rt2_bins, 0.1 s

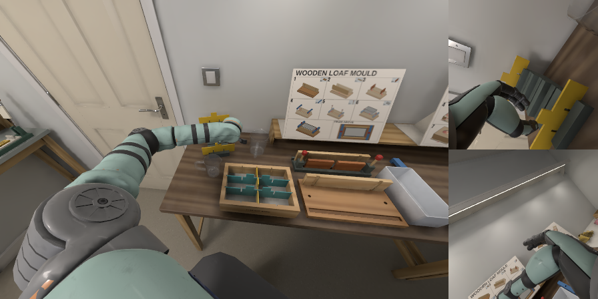R 412 -410 485, 51 86 1, 85 -50 18, 81, tips 13 -10 103, 18 89 104, 3 90 105. L 539 385 118, -4 38 -92, -79 -58 -20, 28, tips 13 -19 105, 19 -60 106, 5 -60 105. Base. Head 33 42. Camera 92 45 591, 59 41 -70, 54 -84 -3

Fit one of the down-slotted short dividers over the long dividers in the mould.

0 128 128 128 128 128 128 0 128 128 128 128 128 128 128 128 128 129 129 128 128 128 128 166 128 128 128 128 128 128 128 128 128 128 128 128 128 128
